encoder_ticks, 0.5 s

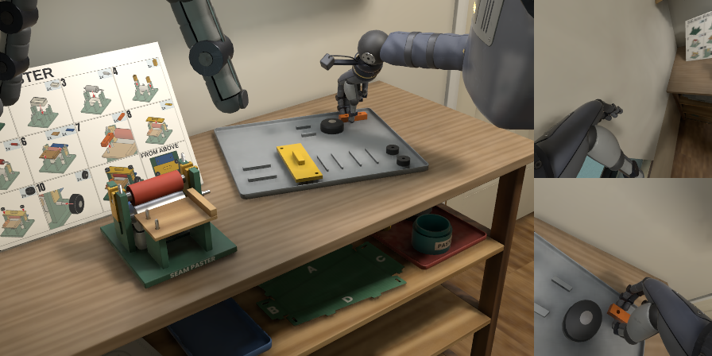R joints -27 32 35 90 13 -58 49, 272 -664 21, 0 0 -100, 35 -93 0, 23, tips 16 27 124, 24 65 125, 7 66 125, -10 40 66, -21 39 60. L joints 10 83 36 112 87 -101 18, 397 464 514, 0 0 -100, -100 0 0, 96, tips 15 12 123, 21 -106 124, 4 -106 125, -13 -107 122, -28 -104 102. Torso joints 811. Base. Camera 282 738 619, 12 -87 -48, -99 -12 -4
1740,2411,2450,3076,2198,1393,2608,23,16,27,124,24,65,125,7,66,125,-10,40,66,-21,39,60,2163,2990,2461,3323,3043,899,2253,96,15,12,123,21,-106,124,4,-106,125,-13,-107,122,-28,-104,102,811,0,0,2048

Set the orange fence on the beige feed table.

1740,2411,2449,3076,2198,1393,2608,12,15,31,124,24,58,125,7,60,125,-10,41,66,-21,39,59,2163,2990,2461,3323,3043,900,2253,96,15,12,123,21,-106,124,4,-106,125,-13,-107,122,-28,-104,102,811,0,0,2048
